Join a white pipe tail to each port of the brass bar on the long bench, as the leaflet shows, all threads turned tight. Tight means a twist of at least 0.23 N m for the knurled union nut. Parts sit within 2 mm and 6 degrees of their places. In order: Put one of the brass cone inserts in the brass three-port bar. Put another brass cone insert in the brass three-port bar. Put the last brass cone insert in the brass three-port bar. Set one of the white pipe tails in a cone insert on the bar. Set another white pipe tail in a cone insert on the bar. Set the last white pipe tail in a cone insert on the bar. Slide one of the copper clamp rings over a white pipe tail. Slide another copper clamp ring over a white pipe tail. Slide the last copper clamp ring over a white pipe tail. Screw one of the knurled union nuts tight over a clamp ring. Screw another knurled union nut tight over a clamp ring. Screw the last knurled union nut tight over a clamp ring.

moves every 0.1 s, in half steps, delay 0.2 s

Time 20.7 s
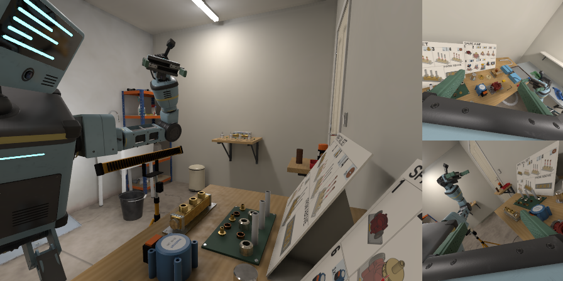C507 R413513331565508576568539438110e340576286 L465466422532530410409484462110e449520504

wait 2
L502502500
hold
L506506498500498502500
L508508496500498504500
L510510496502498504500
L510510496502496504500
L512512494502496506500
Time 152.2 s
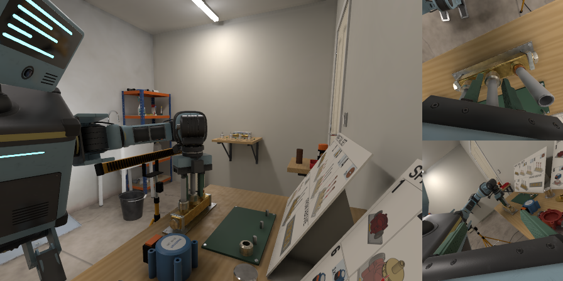C507 R397513312565508576568539438110e325575282 L486565408500600499585500552039e466518482

L500500500500390500500
L500500500500390500500
L500500500498392502500
L500500500498392502500
L500500500500390500500e498496500
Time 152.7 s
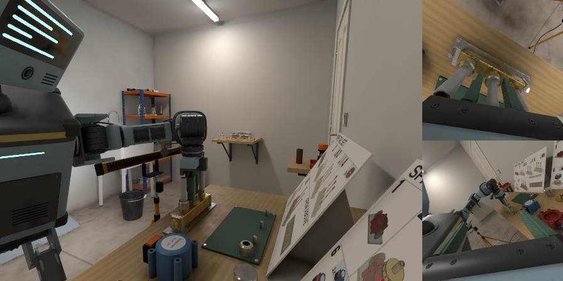C507 R397513312565508576568539438110e325575282 L486565408500600500505500600039e466518482

L500500500500390500500
L500500500498390500500
L500502500500390500500
L500500500500392500500e498492498
L500500500498392500500
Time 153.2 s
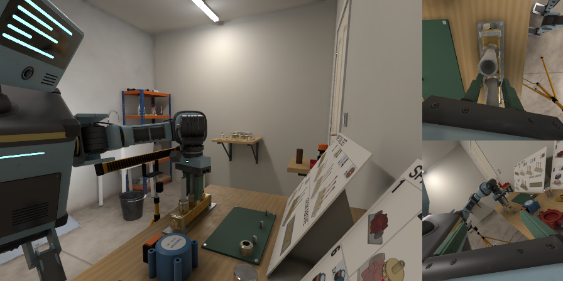C507 R397513312565508576568539438110e325575282 L486565408500600500418500558039e466518482

L500498500498390500500
L500500500500390502500
L500500500500390502500
L500500500500392500500e498494500
L500500500500392500500
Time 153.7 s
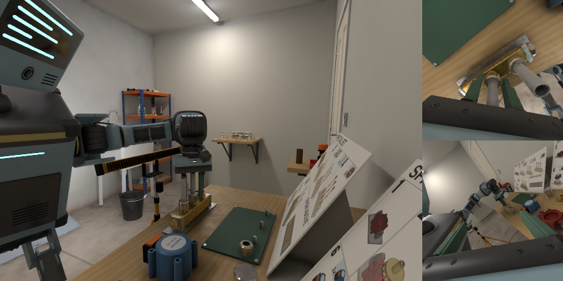C507 R397513313565508576568539438110e325575282 L486565408500600500408500462039e466518482

L500500498500390500500
L500500500500390500500
L502500500498390500500
L500500500498390500500e498498502
L500500500500392500500
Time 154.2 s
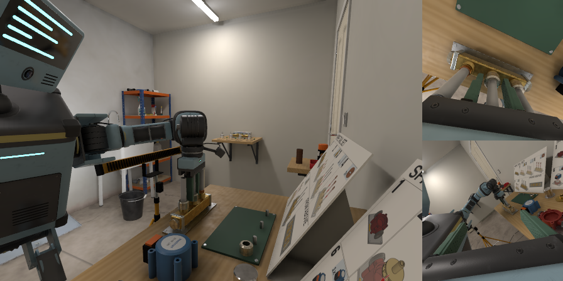C507 R397513312565508576568539438110e326575282 L486565408500600500483500401039e466517482

L500500500500392500500
L500500500500390502500e500496498
L500500500500390502500
L500500500500390500500
L500500500500416500500
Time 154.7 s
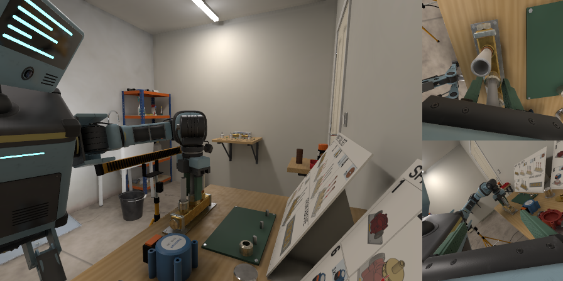C507 R397513312565508576568539438110e325575282 L486565408500600500575500433039e466517482

L500500500498458500500
hold
hold
hold
L500500500502500500481
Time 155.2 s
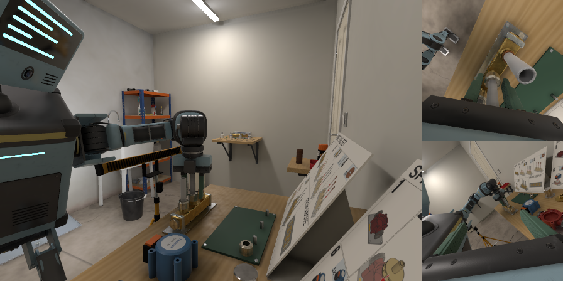C507 R397513312565508576568539438110e325575282 L486565408500600499599500487039e466517482

hold
L500500500500500500500
hold
L500500500500524500500
L500500500500568500500e498494500
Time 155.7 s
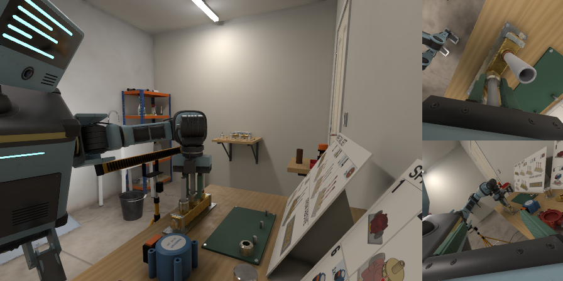C507 R397513312565508576568539438110e325575282 L486565408500600500599500486030e466517482

L500500500500598500500
L500500500500608498500
L500500500500610498500
L502500500500610498500
L502500500500608498500e500498498
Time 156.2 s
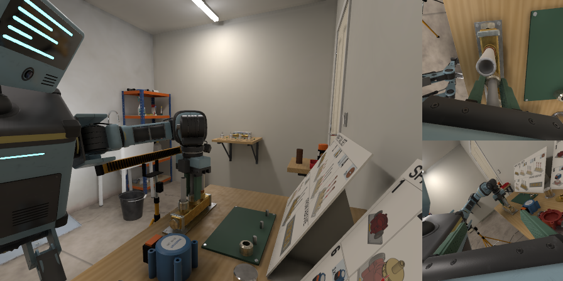C507 R397513312565508576568539438110e326576281 L486565408500600500565500424030e466517482

L502500500500608498500
L502500500500610498500
L502500500500610498500
L502500500500610498500e498496500
L502500500500610498500
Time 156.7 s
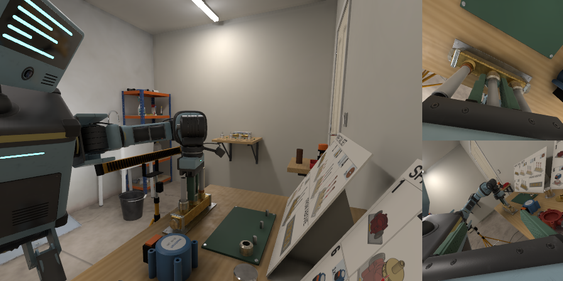C507 R397513312565508576568539438110e325575282 L486565408500600500471500404030e466517482

L502500500500610498500
L500500500500610498500
L500500498500592498500
L500500498500564498500
L500500498500544498500
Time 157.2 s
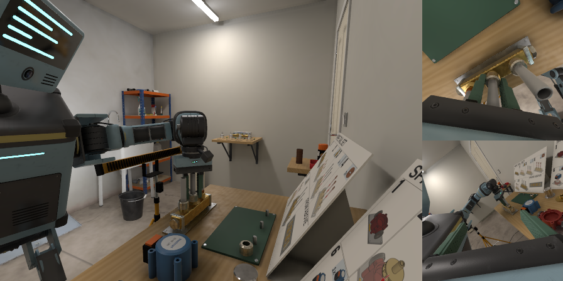C507 R397513313565508576568539438110e326575282 L486565408500600500404500473030e466518482

L500500500500538498500
L500500500500536498500e498492498
L500500500502536498500
L500500498500536498500
L500500498500536498500
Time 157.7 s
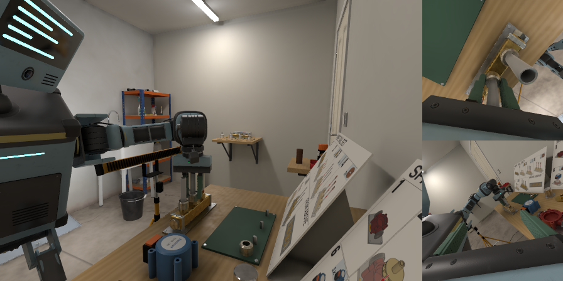C507 R397513312565508576568539438110e326575282 L486565408500600500401500513030e466518482

L500500498500536498500
L500500498500536498500
L500500500500536498500
L500500500500536500500
L500500498500552498500
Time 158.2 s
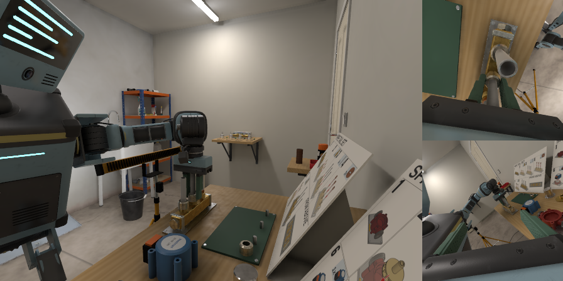C507 R397513313565508576568539438110e326575282 L486565408500600500411500545030e466518482

L500500498500580498500
L500500498500602498500e498498502
L500500500500608500500
L500500500500610500500
L500500500500610500500
